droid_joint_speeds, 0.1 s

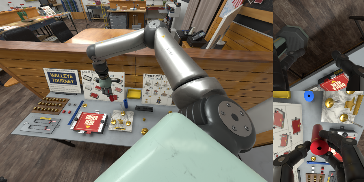R joints 107 27 -116 89 -71 15 6, 585 -172 266, 1 0 -100, -81 58 -1, 30, tips 0 -23 144, 23 10 147, 0 24 147, -23 2 144. L joints 115 75 -126 115 -76 1 -50, 420 423 223, 0 0 -100, 100 4 0, 56, tips 0 37 145, 23 -95 136, 0 -36 147, -23 -95 136. Torso joints 906. Base. Camera 116 -48 781, 51 -42 -75, -63 -77 0

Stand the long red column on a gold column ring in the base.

[0.54, 0.35, -0.13, 0.93, 0.02, 0.13, 0.53, 0.88, 0.000, 0.000, 0.000, 0.000, 0.000, 0.000, 0.000, -0.013, -0.003, 0.000, 0.000, 0.000, 0.02, 0.00, 0.01, 0.00, -0.02, 0.02, 0.00, 0.56, 0.000, 0.000, 0.000, 0.000, 0.000, 0.000, 0.000, 0.000, 0.000, 0.000, 0.000, 0.000, -0.009, 0.000, 0.000, 0.00]
